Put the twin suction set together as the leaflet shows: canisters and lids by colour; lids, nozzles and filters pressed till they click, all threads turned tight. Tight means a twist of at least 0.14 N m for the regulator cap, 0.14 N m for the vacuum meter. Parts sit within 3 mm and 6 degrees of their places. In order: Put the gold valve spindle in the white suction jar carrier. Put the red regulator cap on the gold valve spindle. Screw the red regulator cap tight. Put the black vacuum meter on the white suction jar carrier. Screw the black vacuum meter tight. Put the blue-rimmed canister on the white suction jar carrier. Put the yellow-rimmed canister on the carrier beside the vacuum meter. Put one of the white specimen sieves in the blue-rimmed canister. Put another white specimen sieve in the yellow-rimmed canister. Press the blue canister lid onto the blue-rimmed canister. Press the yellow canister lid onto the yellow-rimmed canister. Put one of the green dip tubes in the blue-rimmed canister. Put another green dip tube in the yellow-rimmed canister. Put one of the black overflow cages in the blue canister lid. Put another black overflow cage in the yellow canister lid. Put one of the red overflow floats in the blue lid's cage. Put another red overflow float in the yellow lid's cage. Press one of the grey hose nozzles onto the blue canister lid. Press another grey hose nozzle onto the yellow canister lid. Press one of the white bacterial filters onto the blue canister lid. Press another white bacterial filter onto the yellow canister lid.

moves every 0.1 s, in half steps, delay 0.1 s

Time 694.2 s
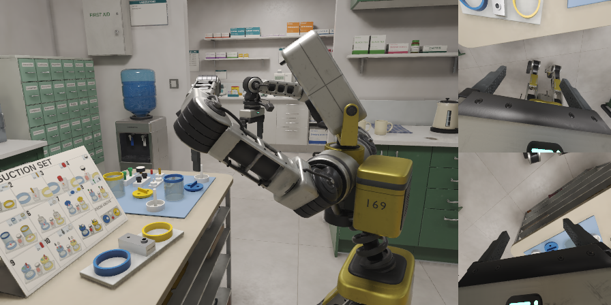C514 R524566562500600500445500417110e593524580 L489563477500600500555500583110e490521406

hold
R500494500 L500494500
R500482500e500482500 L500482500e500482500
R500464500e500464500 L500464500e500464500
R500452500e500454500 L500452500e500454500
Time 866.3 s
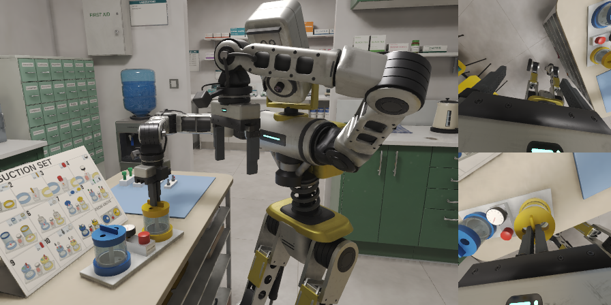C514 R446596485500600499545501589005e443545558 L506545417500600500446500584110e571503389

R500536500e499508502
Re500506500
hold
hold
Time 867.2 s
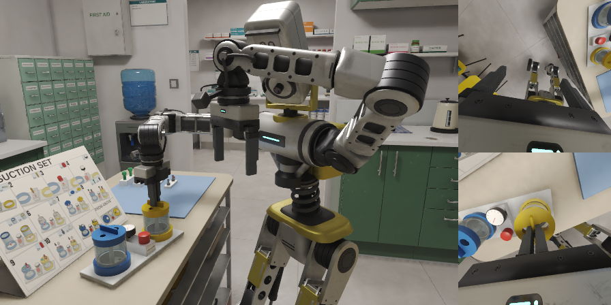C514 R446596485500600500545500589019e443545557 L505545417500600500446500584110e571504389

R500500500
hold
R500496500
R500480500
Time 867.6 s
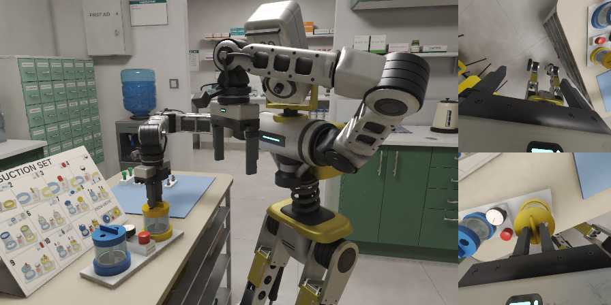C514 R446596485500600500545500589020e443544558 L505545417500600500446500584110e571504389

R498462504
R490456522
R479458545502500501518
R467474571503500504500
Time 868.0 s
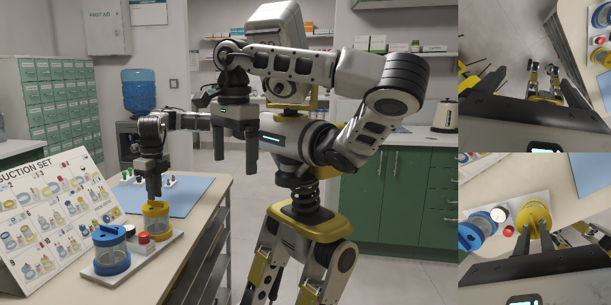C514 R444589489500600500545500589022e444541562 L505545417500600500446500584110e571504389

R458490589
R456502599501500503500
R456508599503500504500
R456508599503500504500
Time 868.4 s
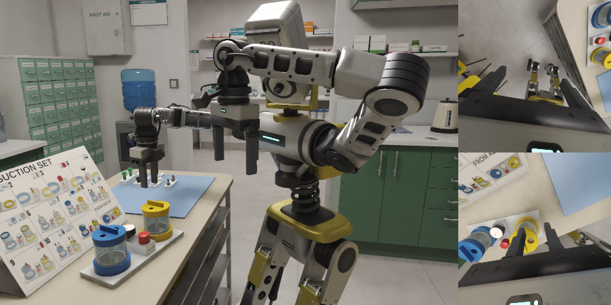C514 R436587507497600501545500589038e451543579 L505545417500600500446500584110e571504389

R456508599503500504500
R454508598502500505500
R454508598502500505500
R454508598503500504500
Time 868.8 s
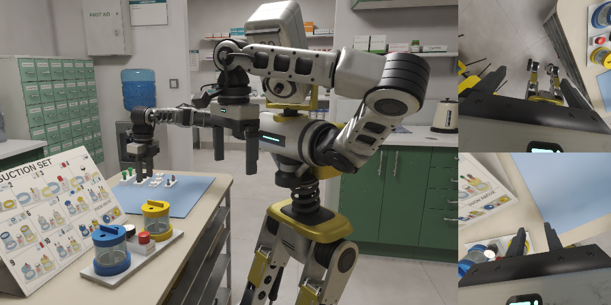C514 R426589528494600502545501589038e461545593 L505545417500600500446500584110e571504389

R457508597503500504500
R457510597503500504500
R454510598505500504500
R454508598505500504500
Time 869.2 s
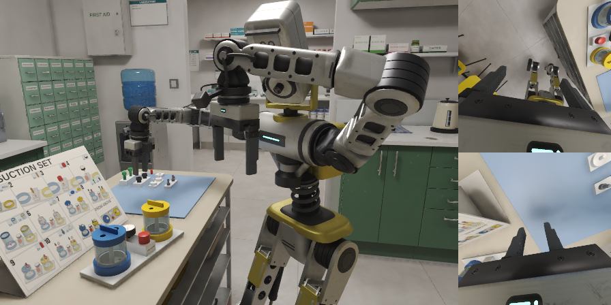C514 R417590549492600504545500589038e469545601 L505545417500600500446500584110e571504389

R454508598502500505500
R457508597502500505500
R456506599
R455508596503500504500
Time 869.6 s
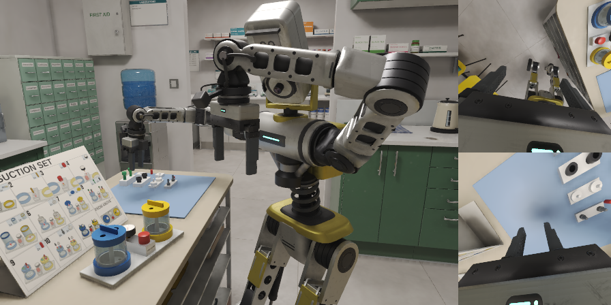C514 R407592570489599506545500589038e474545605 L505545417500600500446500584110e571504389

R455508596502500505500
R454508598502500505500
R456508599502502505500
R455508596504500506500
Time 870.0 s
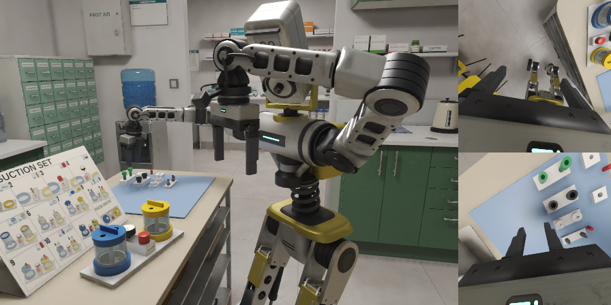C514 R398594591487599507545500589038e474545605 L505545417500600500446500584110e571504389

R455510596
R454516593503500504500
R457524588503500504500
R468532563503500504500
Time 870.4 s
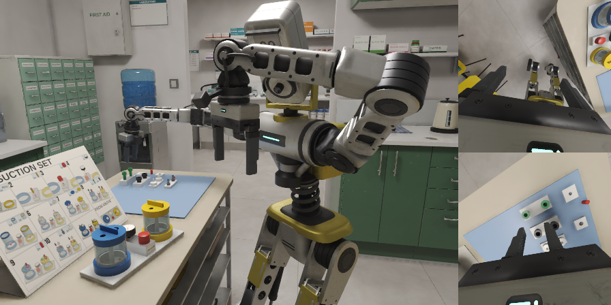C514 R388597612484598508545500589038e468546600 L505545417500600500446500584110e571504389

R481536535e480500482 Le502500501
R491524514
R495506502501500503500
R498502499
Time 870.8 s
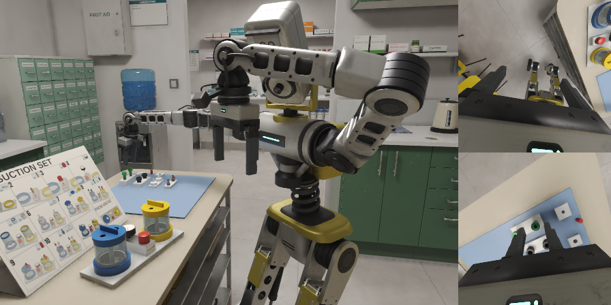C514 R385602619483598509545500589038e465547597 L505545417500600500446500584110e571503389

hold
R500504500
R501516498
R503530499
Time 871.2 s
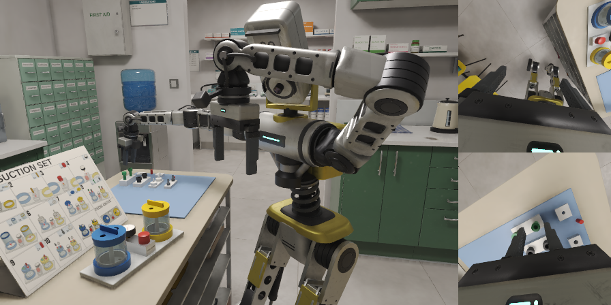C514 R385603619482598509545500589038e465547597 L505545417500600500446500584110e571503389

R502536501
R502534501
R500520500
hold
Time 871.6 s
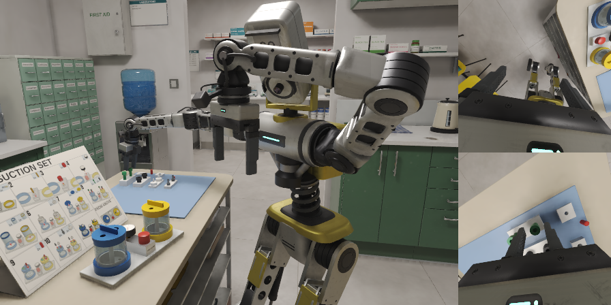C514 R385610619483598509545500589038e465548597 L505545417500600500446500584110e571503389

hold
R500500500500500500462
hold
hold
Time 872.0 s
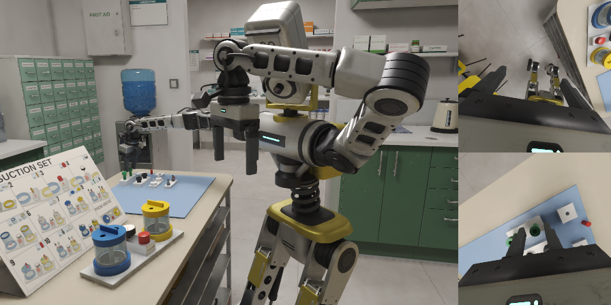C514 R385610619482598509545500589019e465548597 L505545417500600500446500584110e571503389

hold
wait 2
R500468500
R502436496
R507418481500496500500
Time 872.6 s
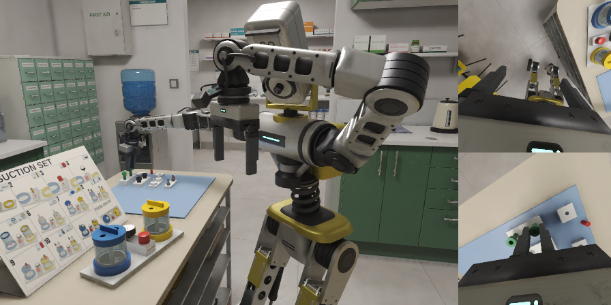C514 R385606619482598509545500589019e465547598 L505545417500600500446500584110e571503389

R513418462500490500500
R522432435500484500500
R529450414500478500500
R532468400498474499500
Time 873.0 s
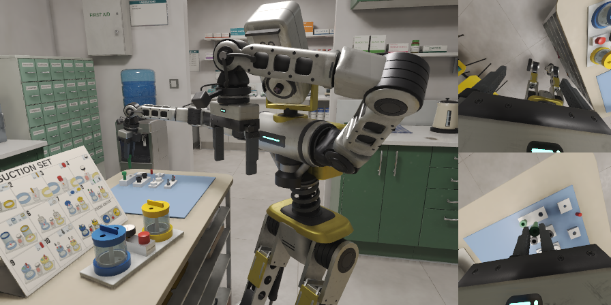C514 R389590609481598508537500593019e472545603 L505545417500600500446500584110e571503389

R534482394499472497500
R535488393499472497500
R536490391498472499500
R532490389498472499500
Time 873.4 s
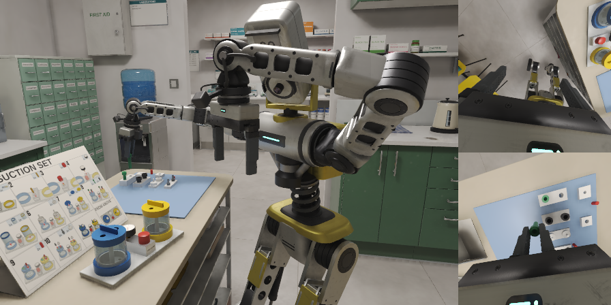C514 R396586587480598504518499598019e475546605 L505545417500600500446500584110e571503389

R531490391499472497500
R529490390499472497500
R529490390498472499500
R529490390498472499500
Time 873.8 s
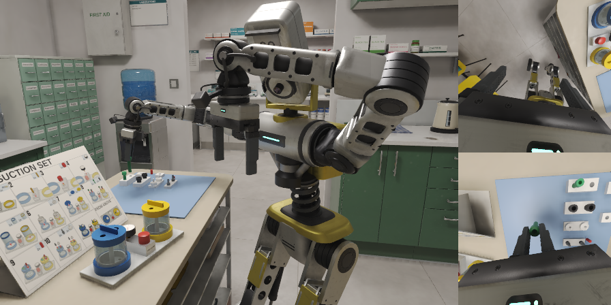C514 R403583561480598499495500600019e471545603 L505545417500600500446500584110e571503389

R527488391498472499500
R525488390500474500500e460488463 Le500500500
R524488392500474500500
R522486391500472500500
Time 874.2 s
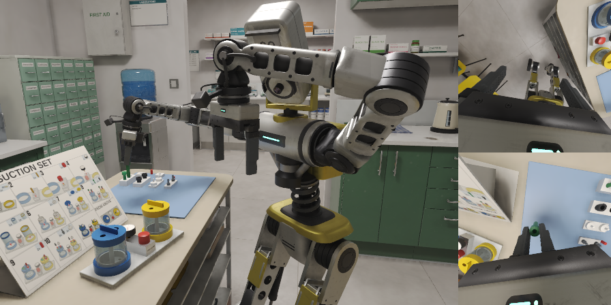C514 R408581540480598496478499598019e463543595 L505545417500600500446500584110e571503389

R522488391498472499500
R521488390498472499500
R521488390498472499500
R521488390500472500500e459480428
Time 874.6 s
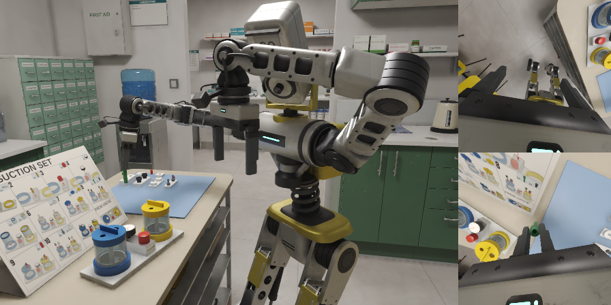C514 R413578514482598491456500590019e453541582 L505545417500600500446500584110e571503389

R519488389500474500500e461482422
R516486390500474500500e466484418
R516488390500472500500
R514486390497472501500
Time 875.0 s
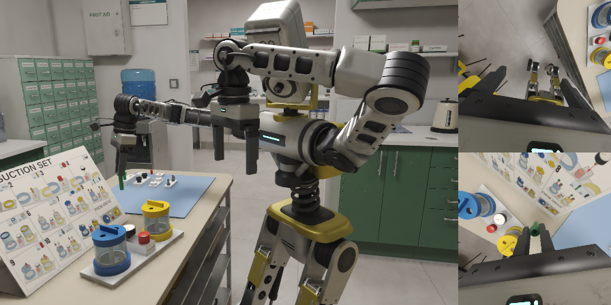C514 R417575494484598489441500581019e445537564 L505546417500600500446500584110e571503389

R514486390497472501500
R514488390499474502500
R512488391500474500500
R512488391500472500500
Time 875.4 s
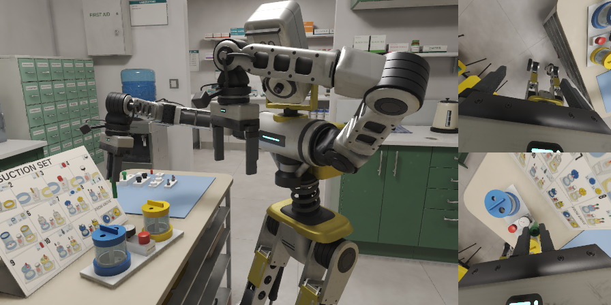C514 R420572467488598485424500565019e443535543 L505545417500600500446500584110e571503389

R512488391499472502500
R511494392499474502500
R509504400497476501500
R504522431497484501500
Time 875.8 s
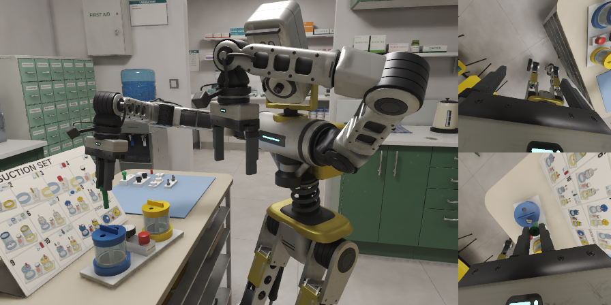C514 R422571444491598483413500549019e446534521 L505545417500600500446500584110e571503389

R501534465499492502500
R499528488
hold
hold
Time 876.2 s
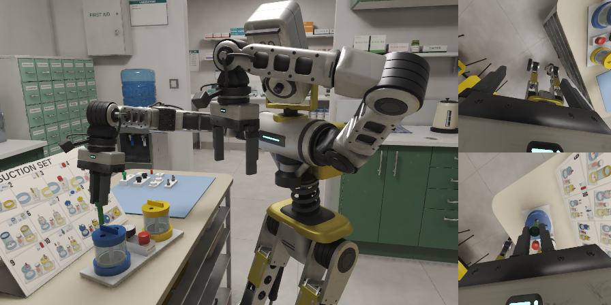C514 R423576439491598482411500546019e448536517 L505545417500600500446500584110e571503389

hold
R499512502
R497524501501500498500
R496530503
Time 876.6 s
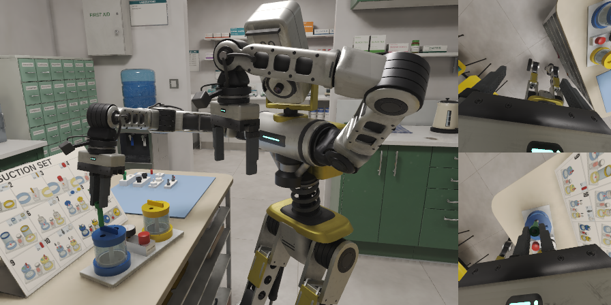C514 R422579440491598483411500546019e447537517 L505545417500600500446500584110e571503389

R497528501
R499524502
R500518500
R500514500
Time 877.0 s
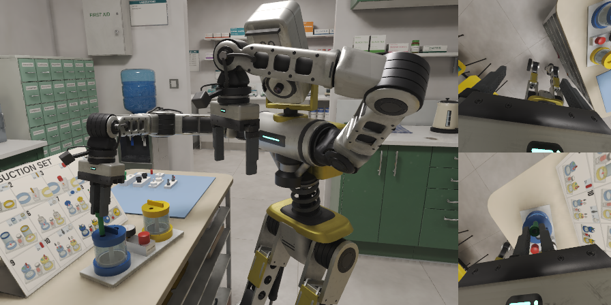C514 R422584440491598483411500546019e447540518 L505545417500600500446500584110e571503389

R501512498
R500510500
hold
R500510500
hold
R500508500
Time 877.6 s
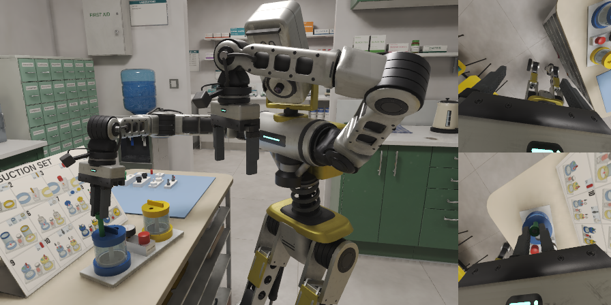C514 R422584440491598482411500546019e447540518 L506545417500600500446500584110e571503389

R500502500
R500496500
R500494500
R502494501501498498500
R502500501
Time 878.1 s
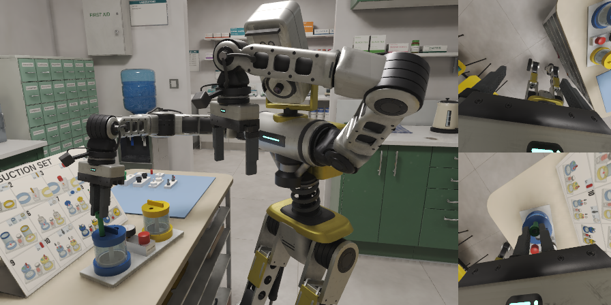C514 R422583440492598483411501545019e447540518 L505545417500600500446500584110e571503389

R500506500
R500510500
R500510500
hold
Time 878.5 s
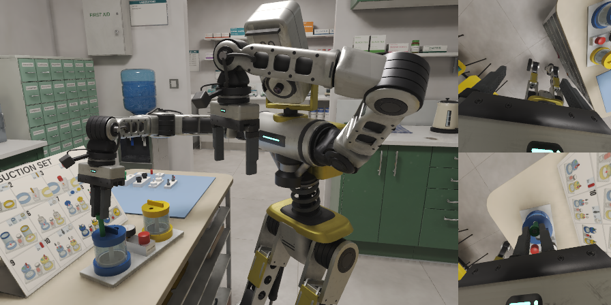C514 R422585440492598483411501545019e447540518 L505545417500600500446500584110e571503389

hold
hold
R500522500
R500542500
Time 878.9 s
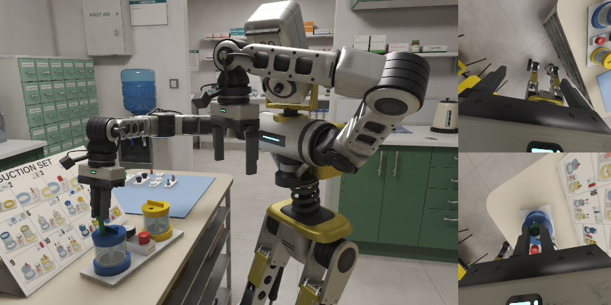C514 R422587440492598483411501545019e447541518 L505545417500600500446500584110e571503389

R500552500
R500544500
R500532500
R500516500
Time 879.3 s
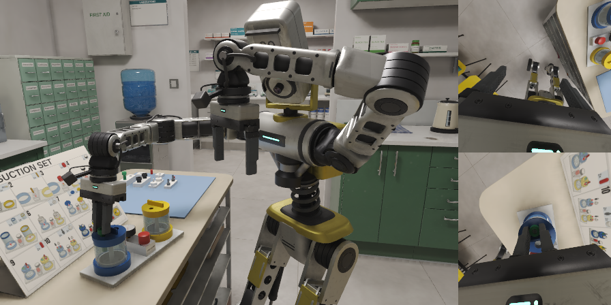C514 R422596440492598483411501545019e446546518 L505545417500600500446500584110e571503389

hold
hold
R499500502502500501513
hold
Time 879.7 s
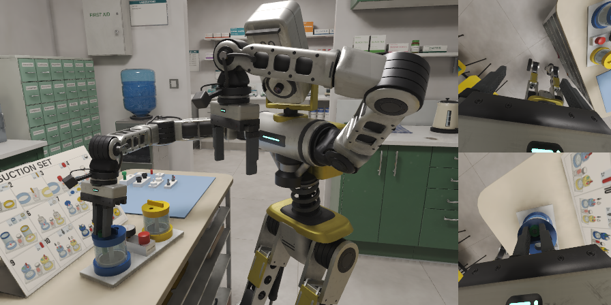C514 R422597440492598483411500545032e446546518 L505545417500600500446500584110e571503389

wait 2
R501498498
R501484498
R499466502500502500500
R498444519498504499500
